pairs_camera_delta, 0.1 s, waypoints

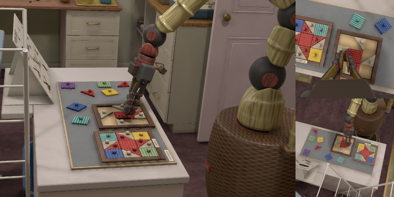R -69 35 1773, -34 91 24, -47 -38 80, 9. Camera 795, 8 -92 -39

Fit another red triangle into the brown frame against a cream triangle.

position x=-1 y=+14 z=+7 rotation rx=+0.0 ry=+0.0 rz=+0.0 grip=-1
